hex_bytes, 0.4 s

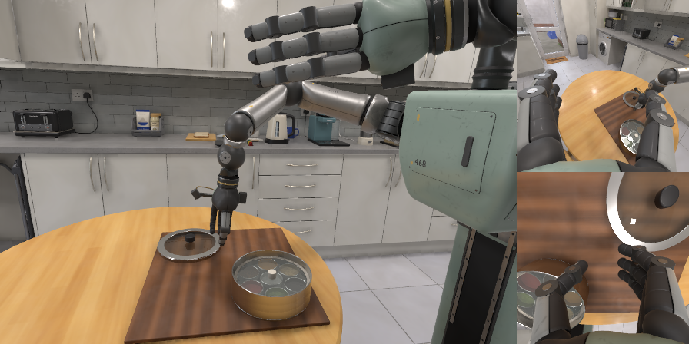R -94 394 761, -11 99 -2, -21 -1 98, 45, tips 0 -32 145, 23 31 147, 0 30 147, -23 31 147. L 38 -39 377, -87 23 43, 44 0 90, 126, tips 0 76 145, 23 -74 147, 0 -74 147, -23 -74 147. Base. Camera 1249, 1 26 97, 100 -3 0

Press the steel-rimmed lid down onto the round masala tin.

A9DBA18E48258F6801A4B800800800800800800800800800800800800802805803800800800000800800800800800800800800800800800800800800800
